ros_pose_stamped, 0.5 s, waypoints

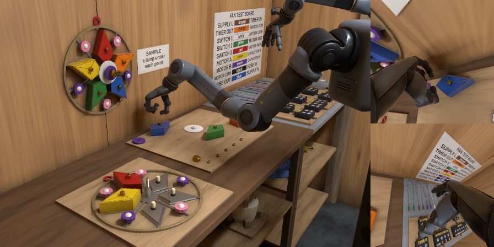R 604 53 343, 0 0 -100, 100 0 0, 96, tips 17 -13 122, 29 106 123, 6 107 125, -18 107 121. L 549 593 101, -1 1 -100, -51 -86 0, 11, tips 17 -27 108, 26 -66 109, 6 -44 75, -13 -40 66. Base. Camera -774 894 586, 89 -28 -36, -30 -95 0
right_pose: {position: {x: 0.6045, y: 0.0533, z: 0.3426}, orientation: {x: 0.707, y: 0.707, z: 0.000, w: 0.000}}
right_gripper: {position: 0.0960}
right_thumb: {thumb_x: 0.0168, thumb_y: -0.0127, thumb_z: 0.1219}
right_index: {index_x: 0.0291, index_y: 0.1060, index_z: 0.1235}
right_middle: {middle_x: 0.0056, middle_y: 0.1070, middle_z: 0.1246}
right_ring: {ring_x: -0.0180, ring_y: 0.1068, ring_z: 0.1211}
left_pose: {position: {x: 0.5488, y: 0.5930, z: 0.1006}, orientation: {x: -0.965, y: 0.263, z: 0.004, w: 0.002}}
left_gripper: {position: 0.0114}
left_thumb: {thumb_x: 0.0173, thumb_y: -0.0269, thumb_z: 0.1078}
left_index: {index_x: 0.0257, index_y: -0.0656, index_z: 0.1090}
left_middle: {middle_x: 0.0056, middle_y: -0.0441, middle_z: 0.0749}
left_ring: {ring_x: -0.0131, ring_y: -0.0403, ring_z: 0.0665}
base: {forward: 0.0000, left: 0.0000, turn_left: 0.000}

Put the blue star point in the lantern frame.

right_pose: {position: {x: 0.6044, y: 0.0535, z: 0.3426}, orientation: {x: 0.707, y: 0.707, z: 0.000, w: 0.000}}
left_pose: {position: {x: 0.5747, y: 0.5825, z: 0.0676}, orientation: {x: -0.942, y: 0.334, z: 0.002, w: 0.001}}
left_thumb: {thumb_x: 0.0173, thumb_y: -0.0263, thumb_z: 0.1080}
left_index: {index_x: 0.0249, index_y: -0.0652, index_z: 0.1090}
left_middle: {middle_x: 0.0056, middle_y: -0.0441, middle_z: 0.0743}
left_ring: {ring_x: -0.0132, ring_y: -0.0403, ring_z: 0.0666}
base: {forward: 0.0000, left: 0.0001, turn_left: 0.000}
